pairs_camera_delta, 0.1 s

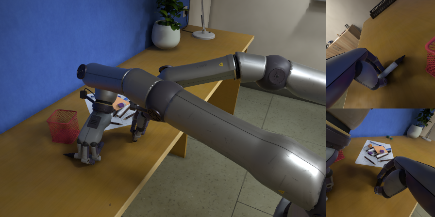R -97 87 927, -40 80 45, -13 -54 83, 24, tips 17 32 137, 24 73 138, 5 72 138, -14 70 134. L -228 153 850, -4 84 55, 30 -51 80, 22, tips 17 -31 137, 24 -68 138, 6 -69 138, -11 -31 88. Camera 611, 3 -84 -54

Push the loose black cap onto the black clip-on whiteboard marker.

R: position x=+0 y=+0 z=+0 grip=-8 thumb thumb_x=+0 thumb_y=+5 thumb_z=+0 index index_x=+0 index_y=-4 index_z=+0 middle middle_x=+0 middle_y=-5 middle_z=+0 ring ring_x=+1 ring_y=-6 ring_z=+0 | L: position x=+0 y=+3 z=+0 rotation rx=-0.4 ry=+0.0 rz=-0.1 grip=-19 thumb thumb_x=+0 thumb_y=-7 thumb_z=-1 index index_x=+0 index_y=+5 index_z=+0 middle middle_x=+0 middle_y=+5 middle_z=+0 ring ring_x=+0 ring_y=+0 ring_z=+0
